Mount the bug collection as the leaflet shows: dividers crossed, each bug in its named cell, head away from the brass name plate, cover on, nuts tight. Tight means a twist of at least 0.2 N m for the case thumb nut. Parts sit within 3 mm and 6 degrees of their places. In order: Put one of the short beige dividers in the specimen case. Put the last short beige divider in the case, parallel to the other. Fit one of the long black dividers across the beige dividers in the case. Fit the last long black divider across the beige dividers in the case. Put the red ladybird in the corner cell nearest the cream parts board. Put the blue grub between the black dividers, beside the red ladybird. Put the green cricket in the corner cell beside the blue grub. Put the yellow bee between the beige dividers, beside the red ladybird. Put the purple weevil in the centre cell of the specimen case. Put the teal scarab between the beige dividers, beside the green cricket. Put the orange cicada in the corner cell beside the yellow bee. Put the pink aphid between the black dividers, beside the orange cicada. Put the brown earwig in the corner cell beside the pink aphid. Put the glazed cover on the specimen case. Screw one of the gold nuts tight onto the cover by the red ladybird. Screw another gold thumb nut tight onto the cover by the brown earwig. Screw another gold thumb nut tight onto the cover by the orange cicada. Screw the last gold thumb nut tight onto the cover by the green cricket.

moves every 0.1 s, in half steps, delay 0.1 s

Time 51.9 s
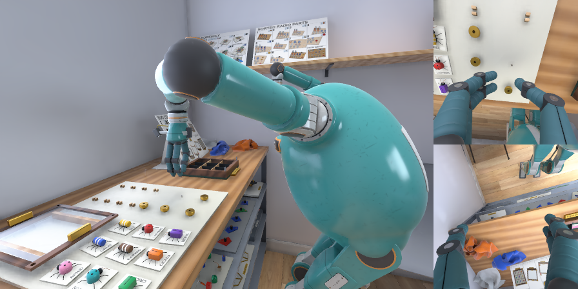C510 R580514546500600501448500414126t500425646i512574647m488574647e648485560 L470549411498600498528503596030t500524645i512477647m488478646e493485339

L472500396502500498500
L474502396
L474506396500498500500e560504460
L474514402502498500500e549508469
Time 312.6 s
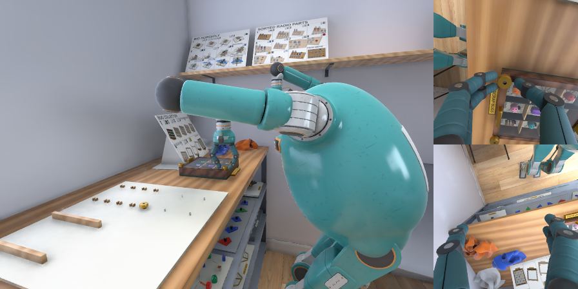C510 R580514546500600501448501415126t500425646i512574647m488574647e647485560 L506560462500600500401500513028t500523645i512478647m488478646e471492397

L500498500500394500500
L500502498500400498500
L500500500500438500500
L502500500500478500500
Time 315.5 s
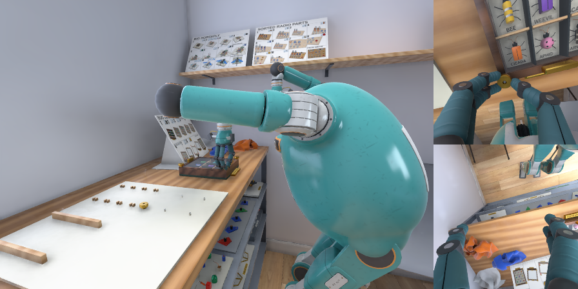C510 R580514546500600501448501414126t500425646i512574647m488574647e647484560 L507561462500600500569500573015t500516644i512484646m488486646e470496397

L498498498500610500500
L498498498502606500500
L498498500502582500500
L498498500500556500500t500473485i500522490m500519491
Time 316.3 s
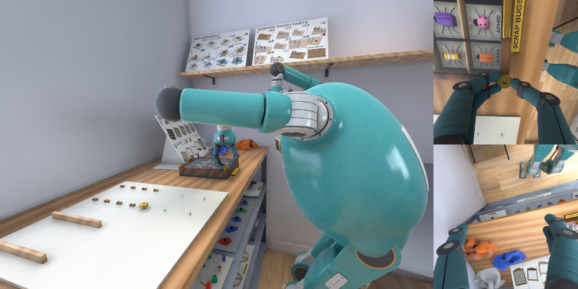C510 R580514546500600501448501414126t500425646i512574647m488574647e647485560 L507561462501600500593499463014t500516644i512484646m488486646e470498396

L498498500500540500500
L498498500500540500500
L500498500500542500500
L500498500500540500500
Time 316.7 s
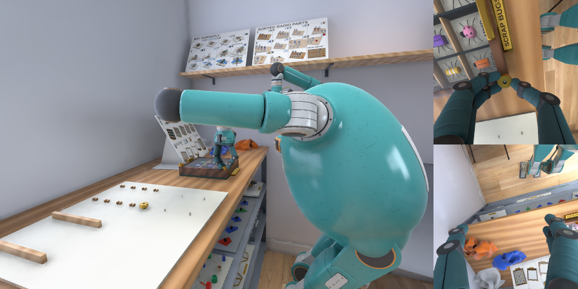C510 R580514546500600501448501414126t500425646i512574647m488574647e647485560 L507561461500600500578500437014t500516644i512484646m488486645e470499396

L500498500500530500500
L500498502500520500500
L500498502500516500500e500492500
L500498502500514500500
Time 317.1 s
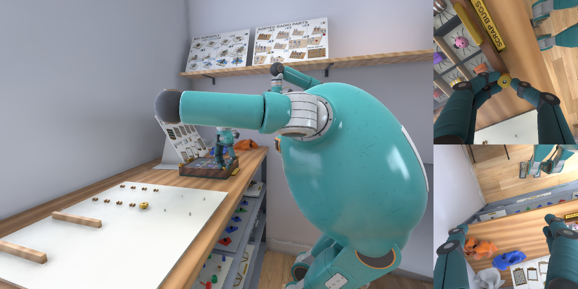C510 R580514546500600501448501414126t500425646i512574647m488574647e647485560 L506561461500600500562500422014t500516644i512483646m488487645e470500396

L500500500500496500500i500526488m500519491
hold
hold
hold
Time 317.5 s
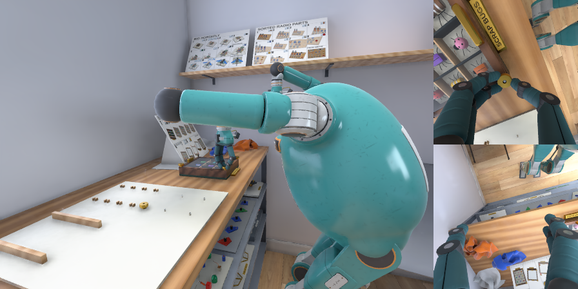C510 R580514546500600501448501415126t500425646i512574647m488574647e647485560 L506561461500600500562500421014t500516644i512483646m488487645e470499396

hold
Lt500480491i500517493m500513495
Lt500495498i500504499m500503499
Lt500501500i500499500m500499500
Lt500502500i500498500m500498500
Lt500503500i500497500m500497500
Lt500505500i500495500m500493500
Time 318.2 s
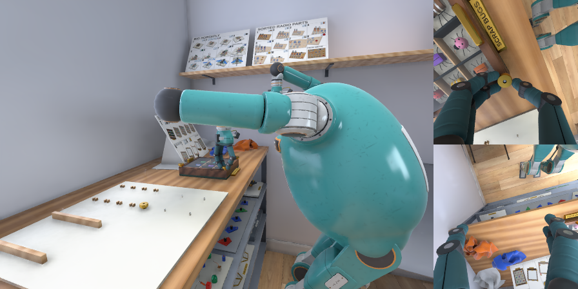C510 R580514546500600501448501414126t500425646i512574647m488574647e647485560 L506560461500600500562500421019t500519645i512481647m488485646e470499396

Lt500507500i500494500m500491500
Lt500504501i500496500
hold
Lm500499501
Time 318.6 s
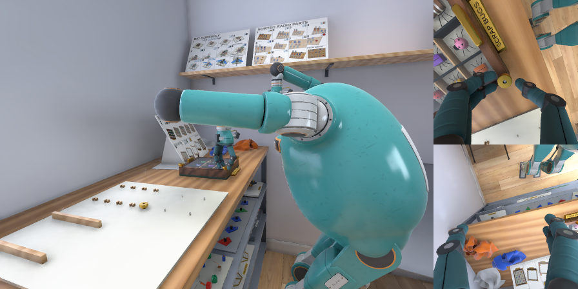C510 R580514546500600501448501415126t500425646i512574647m488574647e647485560 L506561461500600500561500421032t500525645i512476647m488477646e470499396

Lt500501500
L500498500
hold
L500494500
L500488500
L498476498
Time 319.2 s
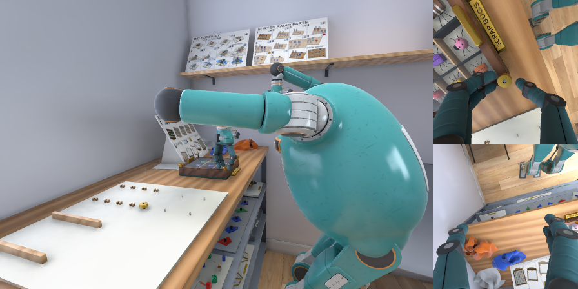C510 R580514546500600501448501414126t500425646i512574647m488574647e647485560 L506560461500600500561500421034t500526646i512475647m488476647e470498396

L491464491500494500500
L478458476500474500500
L464460463500452500500
L453470454500436500500
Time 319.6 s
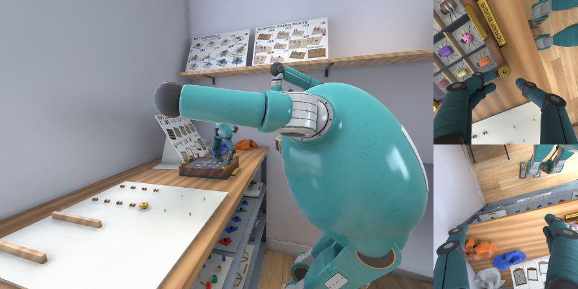C510 R580514546500600501448501414126t500425646i512574647m488574647e647485560 L504553459500600500568500427034t500526646i512475647m488476647e470494392

L448484447500430500500
L446494445500428498500
L444498445500426498500
L442500445498426500500
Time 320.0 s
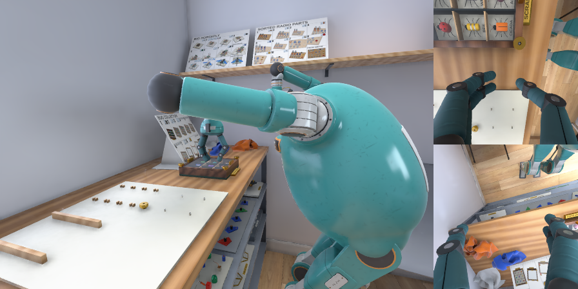C510 R580514546500600501448501414126t500425646i512574647m488574647e647485560 L493549448500600500595500469034t500526646i512475647m488476647e472492376

L444500445498426500500
L444500445500426500500e526490437
L444500445500426500500e528484441
L444500445500428500500
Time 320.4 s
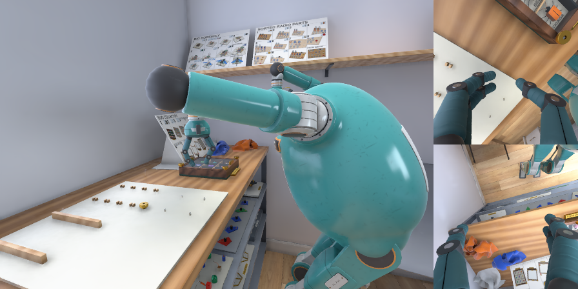C510 R580514546500600501448501415126t500425646i512574647m488574647e647485560 L481549436501600500597499525034t500526646i512475647m488476647e477490361

L444500445498428500500
L444500443498428500500
L444500443500426500500
L446500445500426500500
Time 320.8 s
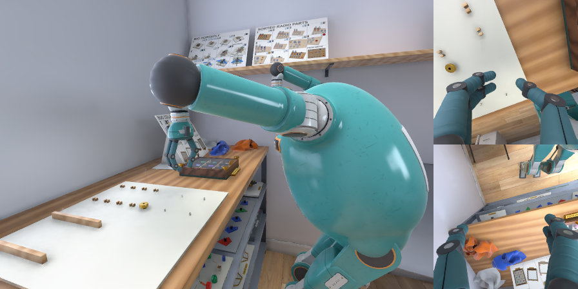C510 R580514546500600501448501414126t500425646i512574647m488574647e647485560 L469549424501600500569500573034t500526646i512475647m488476647e483489350

L446500445500428500500
L444500445500428500500
L444504445498426500500
L446510447498426500500
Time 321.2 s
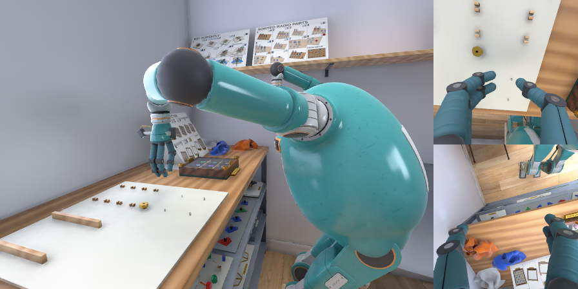C510 R580514546500600501448501414126t500425646i512574647m488574647e647485560 L457549411501600501520499598034t500526646i512475647m488476647e488488343

L449520451500428502500
L458536458500432502500
L469544467500440500500
L482540482500456500500
